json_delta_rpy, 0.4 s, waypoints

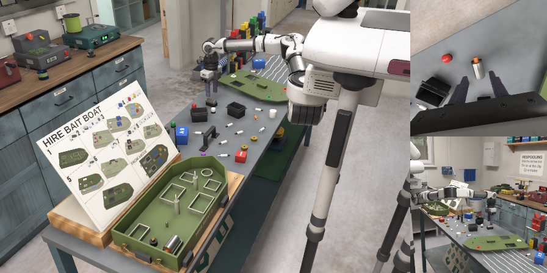R 734 -314 72, -1 0 -100, -18 -98 0, 46. Base. Camera 76 1023 790, 39 -74 -55, -89 -45 -2

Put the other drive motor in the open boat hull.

{"arm": {"position": {"x": 0.1, "y": 1.0, "z": -41.4}}}
